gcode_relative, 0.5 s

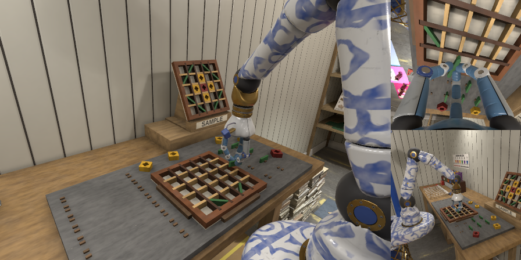R 429 -35 91, -1 4 -100, 99 -11 -2, 3, tips 0 -14 147, 6 4 146, -5 5 145. Base. Camera -33 403 452, 78 -48 -39, -51 -86 4

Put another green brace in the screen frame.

G91 G1 X-29.8 Y112.3 Z-1.6 A2.4 B1.6 C-17.3 S0.0
M100 (index) 1.1 -0.2 1.0
